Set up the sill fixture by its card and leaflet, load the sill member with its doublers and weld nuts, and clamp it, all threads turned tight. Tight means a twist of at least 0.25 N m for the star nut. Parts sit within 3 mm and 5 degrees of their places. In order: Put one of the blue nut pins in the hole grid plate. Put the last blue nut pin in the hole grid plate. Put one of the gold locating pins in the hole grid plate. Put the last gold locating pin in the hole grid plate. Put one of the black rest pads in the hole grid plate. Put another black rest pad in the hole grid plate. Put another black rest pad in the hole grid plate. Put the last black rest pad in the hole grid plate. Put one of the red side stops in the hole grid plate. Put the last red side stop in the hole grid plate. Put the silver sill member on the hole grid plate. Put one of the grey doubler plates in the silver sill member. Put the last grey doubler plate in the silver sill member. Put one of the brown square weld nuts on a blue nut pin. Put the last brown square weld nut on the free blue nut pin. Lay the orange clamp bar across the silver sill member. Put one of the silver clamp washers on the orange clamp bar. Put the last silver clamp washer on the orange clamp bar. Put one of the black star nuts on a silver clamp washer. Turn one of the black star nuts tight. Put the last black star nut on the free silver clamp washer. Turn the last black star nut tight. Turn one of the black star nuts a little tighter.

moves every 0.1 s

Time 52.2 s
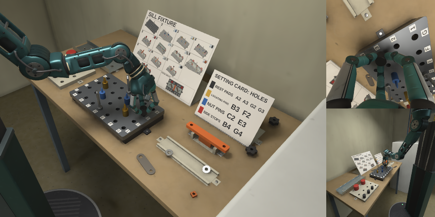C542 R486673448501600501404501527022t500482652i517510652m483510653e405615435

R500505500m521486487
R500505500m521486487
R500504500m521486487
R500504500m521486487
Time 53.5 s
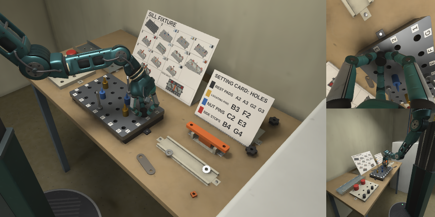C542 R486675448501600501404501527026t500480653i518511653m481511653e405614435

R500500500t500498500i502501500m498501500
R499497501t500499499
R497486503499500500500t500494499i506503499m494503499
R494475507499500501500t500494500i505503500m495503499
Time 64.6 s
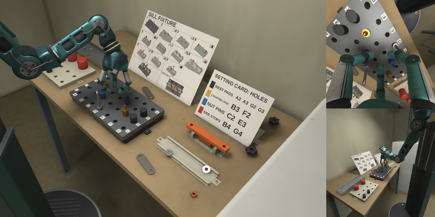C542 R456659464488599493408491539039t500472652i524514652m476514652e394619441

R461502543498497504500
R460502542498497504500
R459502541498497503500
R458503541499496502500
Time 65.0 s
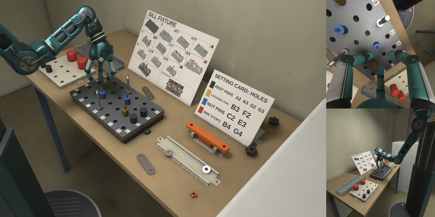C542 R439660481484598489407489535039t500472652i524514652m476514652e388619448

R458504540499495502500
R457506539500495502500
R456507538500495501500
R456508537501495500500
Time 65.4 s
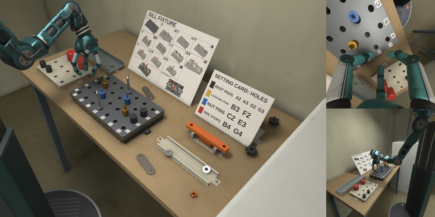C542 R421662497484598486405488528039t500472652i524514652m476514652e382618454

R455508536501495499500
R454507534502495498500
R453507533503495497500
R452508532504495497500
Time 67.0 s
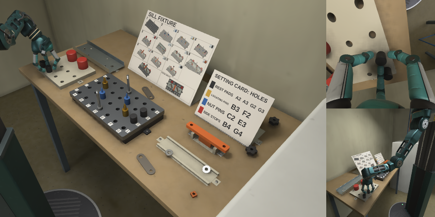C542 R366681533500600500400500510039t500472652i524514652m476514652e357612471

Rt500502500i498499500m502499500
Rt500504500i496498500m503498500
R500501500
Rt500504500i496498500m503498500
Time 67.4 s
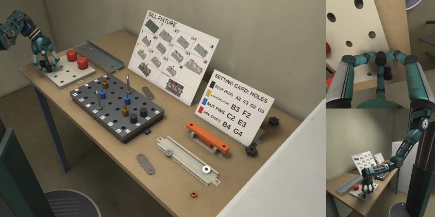C542 R366681533500600500400500510032t500476652i521512652m479512652e357612471

Rt500504500i496498500m503498500
Ri496498500m503498500
Rt500504500i496498500m503498500
Rt500504500i499500500m504498500
Rt500501500i498499499m501500500
Rt500506497i491495495m508495496
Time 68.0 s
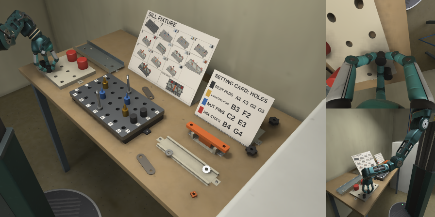C542 R366681533500600500400500510026t500480653i519511653m482511653e357612471

Rt500511494i483490491m515491491
Ri485491492m514492492
Ri486492493
Rt500509496m513493494
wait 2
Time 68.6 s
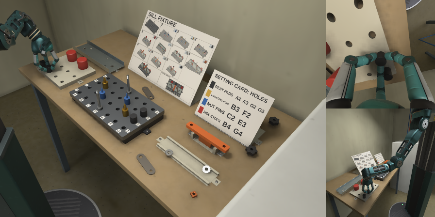C542 R366682533500600500400500510023t500481652i517510652m483510652e357612471

R500492500
R501485499
R508481496500499500500
R518482491500498500500
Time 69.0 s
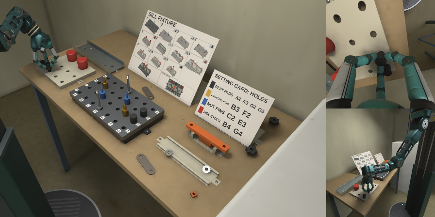C542 R367677533500600500400500509023t500481652i517510652m483510652e358613469

R532486486500498500500t500510496i485492493m514492493
R542490481499497500500t500512494i484491491m516491491
R547493479499497500500t500513494i482489490m518490490
R547494478499497500500t500514493i481489489m519489489
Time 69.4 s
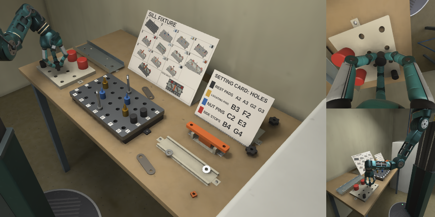C542 R383672526500600499400500505022t500481651i517510652m483510652e364617461

R547495478500497500500
R547495478500497500500
R546495477500497499500
R546495477500497499500
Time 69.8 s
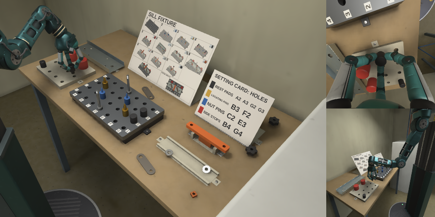C542 R403669517499600499400499501022t500481651i517510652m483510652e370620453

R547495477500497499500
R546495477500497500500
R546496476500497499500
R544499477500497499500
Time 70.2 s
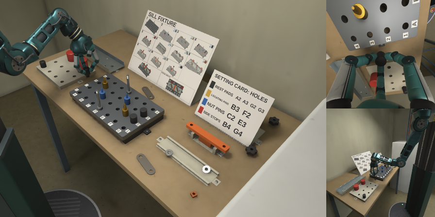C542 R422667507500600500400499496022t500481651i517510652m483510652e376621448

R535504481500497499500
R524508487500497500500
R512507493
R504503498
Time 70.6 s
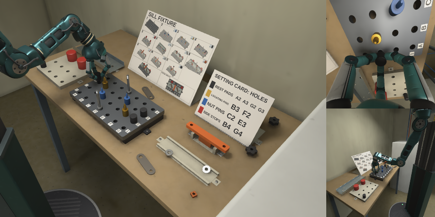C542 R433670501499600500400499493022t500481651i517510652m483510652e379622446

hold
R499500501500500499500
hold
hold
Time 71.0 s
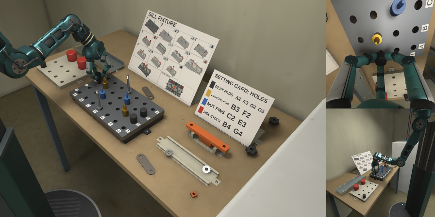C542 R434670501500600500400500492022t500481651i517510652m483510652e379622446

hold
R499501500
hold
R499503500
R500504500
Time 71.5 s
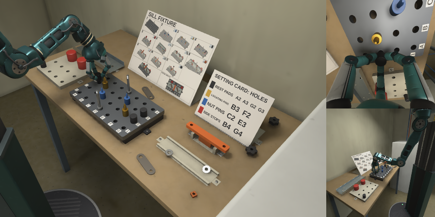C542 R433670501500600500400500492022t500481651i517510652m483510652e379622446

R500505500
R500505500
R500505500
R500505500
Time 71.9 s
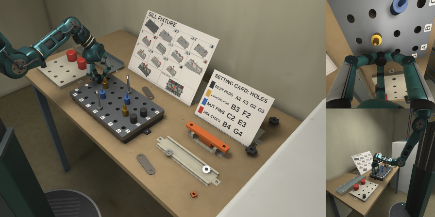C542 R433673501500600500400500493022t500481651i517510652m483510652e378622446

R500505500
R500505500
R500505499
R500504499
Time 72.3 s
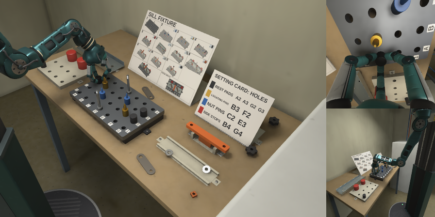C542 R433675501500600500400500492022t500481651i517510652m483510652e378622446

R500503500
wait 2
Rt500510495i486492492m514492492
R500501500t500504499i495497498m505497498
Rt500499500i501500500m499500500
R499498500
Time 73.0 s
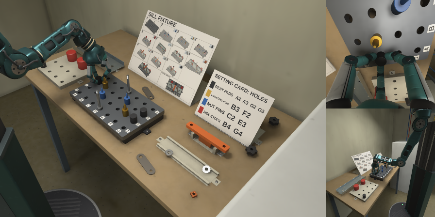C542 R433675501500600500400500493024t500480652i518510652m482510652e378622446

R497487502t500499500i501500500m499500500
R492476506500499500500t500499500i501501500m499500500
R477476516500498499500t500495500i504503500m496502500
R462486524499497499500t500494500i505503500m495503500
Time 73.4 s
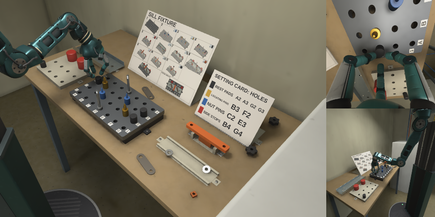C542 R429668504501600500400501491028t500478652i519511652m481511652e377622447

R453495528499497500500i505503500
R451501528499497501500t500497500
R451504528499497501500
R451505528500497501500m499501500
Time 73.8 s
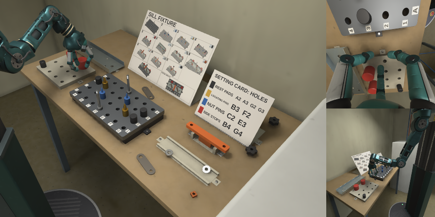C542 R409667516501600498401501487039t500472652i524514652m477514652e372621452

R451504528500497501500
R451504527500497501500
R451504527500497501500
R451504527501497501500
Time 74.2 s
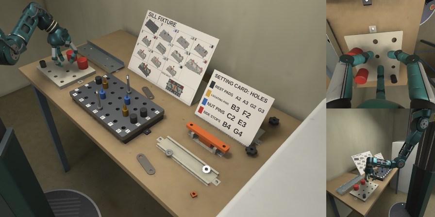C542 R389669527501600498402500482040t500472652i524514652m476514652e366618460

R450504526501497501500
R450504526501497501500
R450505525501497501500
R453507524501497500500
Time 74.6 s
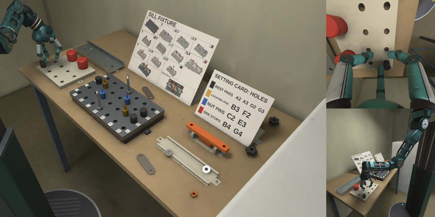C542 R368670538500600499402500478040t500472652i524514652m476514652e358613469

R463515519501497500500
R474523513501497501500
R487525506
R497520502
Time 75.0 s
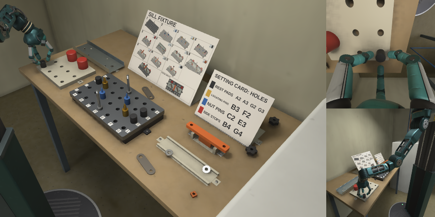C542 R356678544500600500403500475040t500472652i524514652m476514652e352607477

R501512500
hold
hold
Rt500502500i498499500m501499500
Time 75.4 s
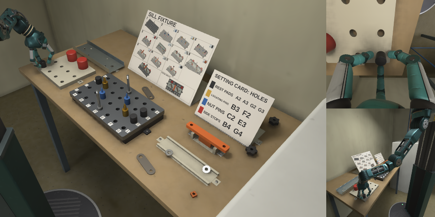C542 R356681544500600500403500475040t500472652i524514652m476514652e352606477

R500501500t500504500i496498500m503498500
hold
Rt500504500i496498500m503498500
Rt500504500i496498500m503498500
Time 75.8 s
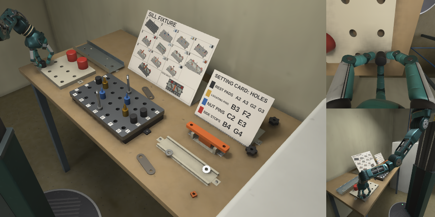C542 R356681544500600500403500475031t500477652i520512652m479512652e352606477

Ri496498500m503498500
Rt500504500i496498500m503498500
Rt500504500i500500501m503498500
Rt500499501i501500500m503498501
Rt500502499i495497498m503498499
Rt500508496i487493494m510494495
Rt500512494i483490491m514492492
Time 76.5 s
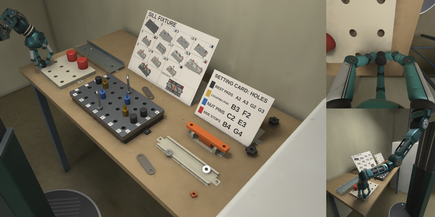C542 R356681544500600500403500475023t500480652i517510652m483510652e352606477

Rt500511495i485491492
hold
hold
R500491500
R502483499500501500500
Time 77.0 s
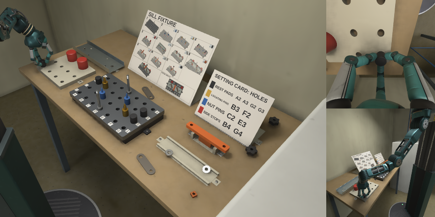C542 R356679544500600500403500475023t500481652i517510652m483510652e352607477

R511480492500503500500
R523482483500506500500
R536486474499509500500i485491492
R544491469499510500500t500512494i483490490m516491491
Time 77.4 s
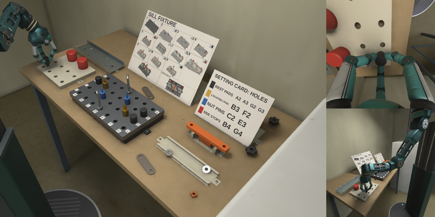C542 R367672536500600500401500485023t500481652i517510652m483510652e357612470

R548495466499510500500t500514494i481489489m518490490
R548496465499510499500t500514493i480488488m518490489
R547495466499509499500
R546495465500509500500m518490489
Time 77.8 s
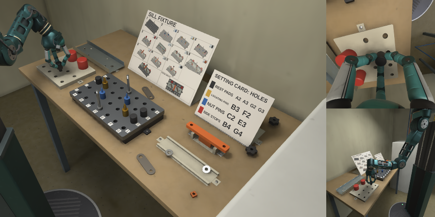C542 R387670522500600499400500498022t500481651i517510652m483510652e364619458

R546495465500509500500
R546496464500510499500
R546495464499510499500
R545495465499509499500
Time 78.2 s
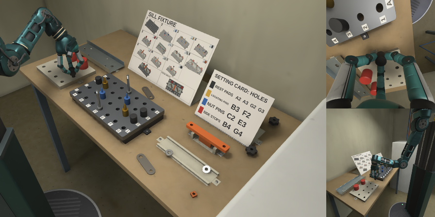C542 R406668507500600499401500512022t500481651i517510652m483510651e370622448

R545496465500509499500
R543499465500510499500
R536504472500509499500
R526509479500507500500
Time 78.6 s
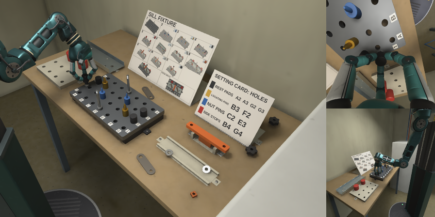C542 R422669494500600500403500525022t500481651i517510652m483510651e373623442

R514507489
hold
R500500501500500499500
hold
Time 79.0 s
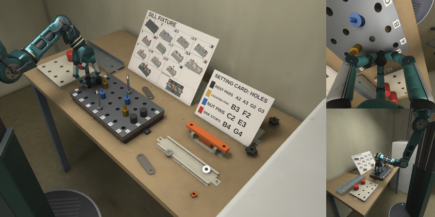C542 R425670492500600500404500527022t500481651i517510652m483510651e374624441

hold
R499501500
R498502501
R499503501
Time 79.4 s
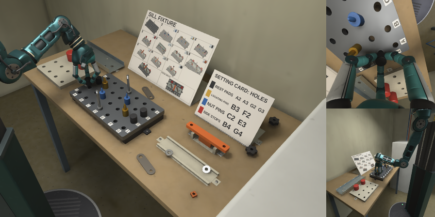C542 R424670492500600500404500527022t500481651i517510652m483510651e374624441

R500504501
R500505500
R500505500
R499506500
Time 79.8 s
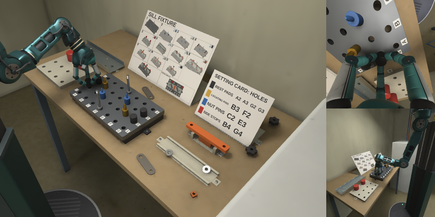C542 R424672492500600500404500527022t500481651i517510652m483510651e374624441

R500505500
R500505500
R500505500
R499505500
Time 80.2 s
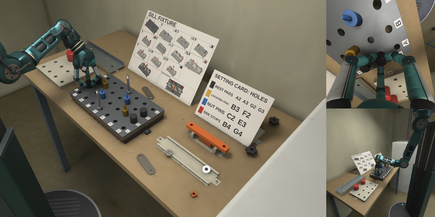C542 R424675492500600500404500527022t500481651i517510652m483510651e374624441

R500505500
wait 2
Rt500510495i485491492m514492492
Rt500504499i495497498m505497498
R500501501t500499500i501500500m499500500
